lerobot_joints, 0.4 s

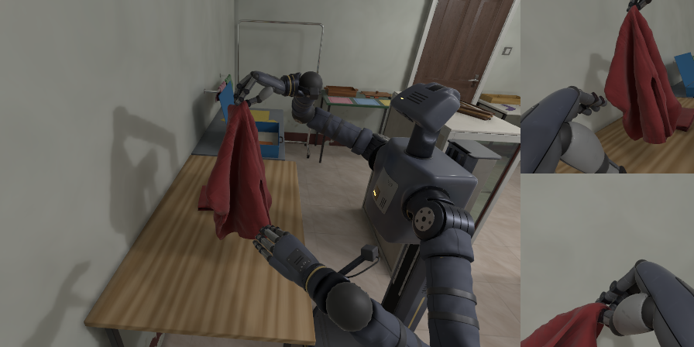R joints 107 24 -61 100 37 -76 58, 598 -11 1387, 74 20 -64, 61 17 77, 0, tips 16 36 125, 22 52 126, 1 50 126, -12 46 122, -28 49 109. L joints 17 57 16 108 117 -68 -10, 470 293 1131, 12 -73 -68, -71 41 -57, 96, tips 15 12 123, 21 -106 124, 4 -106 125, -13 -107 122, -28 -104 102. Torso joints 665. Base. Camera 542 778 1607, -1 -87 -50, -100 -1 4
{"right_j1.pos": 107.2, "right_j2.pos": 24.0, "right_j3.pos": -61.1, "right_j4.pos": 100.3, "right_j5.pos": 36.7, "right_j6.pos": -76.1, "right_j7.pos": 57.6, "right_grip.pos": 0, "right_thumb_x.pos": 15.7, "right_thumb_y.pos": 36.4, "right_thumb_z.pos": 125.4, "right_index_x.pos": 22.4, "right_index_y.pos": 52.2, "right_index_z.pos": 126.3, "right_middle_x.pos": 1.3, "right_middle_y.pos": 50.5, "right_middle_z.pos": 126.1, "right_ring_x.pos": -12.3, "right_ring_y.pos": 46.3, "right_ring_z.pos": 121.9, "right_little_x.pos": -27.8, "right_little_y.pos": 48.9, "right_little_z.pos": 109.4, "left_j1.pos": 16.6, "left_j2.pos": 57.4, "left_j3.pos": 16.4, "left_j4.pos": 108.5, "left_j5.pos": 116.8, "left_j6.pos": -68.0, "left_j7.pos": -10.0, "left_grip.pos": 100, "left_thumb_x.pos": 15.1, "left_thumb_y.pos": 12.0, "left_thumb_z.pos": 123.1, "left_index_x.pos": 21.1, "left_index_y.pos": -105.7, "left_index_z.pos": 124.2, "left_middle_x.pos": 4.0, "left_middle_y.pos": -106.2, "left_middle_z.pos": 125.3, "left_ring_x.pos": -12.5, "left_ring_y.pos": -106.9, "left_ring_z.pos": 121.5, "left_little_x.pos": -28.1, "left_little_y.pos": -104.4, "left_little_z.pos": 102.2, "t1.pos": 665.0, "forward.pos": 0.0, "left.pos": 0.0, "turn_left.pos": 0.0}

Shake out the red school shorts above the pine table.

{"right_j1.pos": 107.2, "right_j2.pos": 24.0, "right_j3.pos": -61.1, "right_j4.pos": 100.3, "right_j5.pos": 36.7, "right_j6.pos": -76.2, "right_j7.pos": 57.6, "right_grip.pos": 0, "right_thumb_x.pos": 21.3, "right_thumb_y.pos": 81.2, "right_thumb_z.pos": 100.5, "right_index_x.pos": 18.1, "right_index_y.pos": 26.2, "right_index_z.pos": 113.2, "right_middle_x.pos": 5.2, "right_middle_y.pos": 38.2, "right_middle_z.pos": 119.6, "right_ring_x.pos": -12.3, "right_ring_y.pos": 47.1, "right_ring_z.pos": 121.9, "right_little_x.pos": -27.8, "right_little_y.pos": 48.9, "right_little_z.pos": 109.4, "left_j1.pos": 16.5, "left_j2.pos": 57.4, "left_j3.pos": 16.5, "left_j4.pos": 108.5, "left_j5.pos": 116.8, "left_j6.pos": -68.0, "left_j7.pos": -10.0, "left_grip.pos": 100, "left_thumb_x.pos": 15.1, "left_thumb_y.pos": 12.0, "left_thumb_z.pos": 123.1, "left_index_x.pos": 21.1, "left_index_y.pos": -105.7, "left_index_z.pos": 124.2, "left_middle_x.pos": 4.0, "left_middle_y.pos": -106.2, "left_middle_z.pos": 125.3, "left_ring_x.pos": -12.5, "left_ring_y.pos": -106.9, "left_ring_z.pos": 121.5, "left_little_x.pos": -28.1, "left_little_y.pos": -104.4, "left_little_z.pos": 102.2, "t1.pos": 665.1, "forward.pos": 0.0, "left.pos": 0.0, "turn_left.pos": 0.0}
